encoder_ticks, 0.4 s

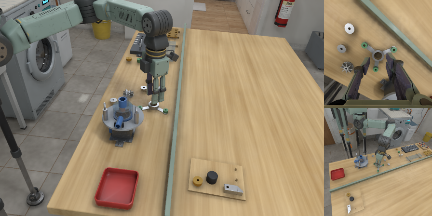R joints -35 101 83 94 79 96 -84, 742 -120 907, 0 0 -100, 39 -92 0, 42. Torso joints 617. Camera 617 -852 1413, 17 78 -60, 98 -16 6
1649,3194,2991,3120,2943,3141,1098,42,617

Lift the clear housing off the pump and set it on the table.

1695,3268,2892,3081,2865,3241,1236,34,618
